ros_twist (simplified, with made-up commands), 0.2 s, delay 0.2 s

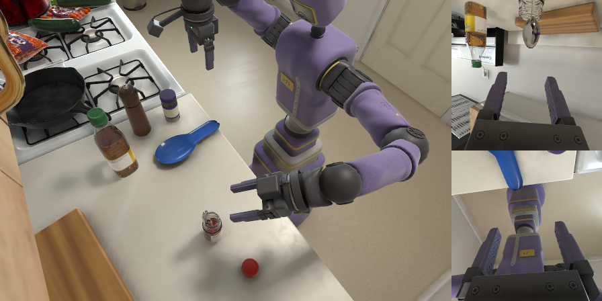R 385 -58 240, 0 0 -100, 0 -100 0, 68. L 507 289 189, 75 -49 -45, 55 83 3, 48. Camera 637 454 661, -30 -48 -82, -85 53 0

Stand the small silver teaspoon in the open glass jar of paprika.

right_twist: {linear: {x: 0.000, y: 0.000, z: 0.000}, angular: {x: 0.00, y: 0.00, z: 0.00}}
right_gripper: {position: 0.068}
left_twist: {linear: {x: -0.006, y: 0.004, z: 0.025}, angular: {x: 0.00, y: 0.00, z: 0.00}}
left_gripper: {position: 0.048}
